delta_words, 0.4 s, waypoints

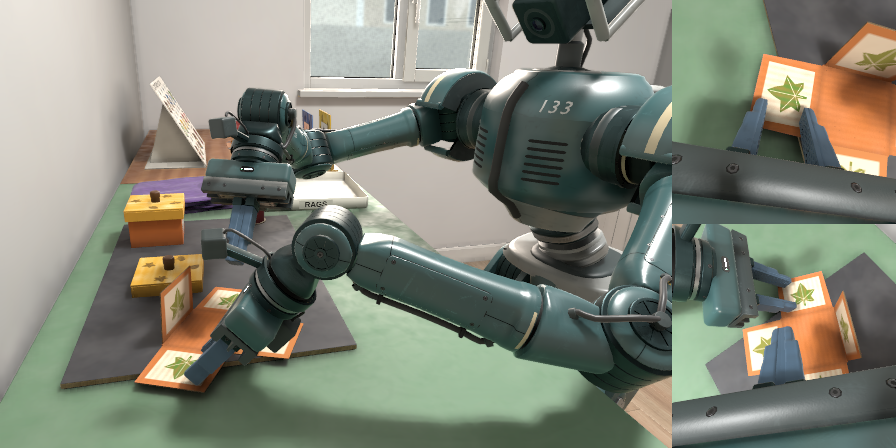R -118 243 555, -10 77 -63, -99 -1 15, 0. L -138 334 463, -65 75 10, 15 -1 99, 35. Base. Camera 1160, 1 34 94, 100 -3 0

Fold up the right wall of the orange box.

R right 7 down 9 near 1 tipaway 0 open 1 L down 9 tipnear 1 tipright 1 B500500500
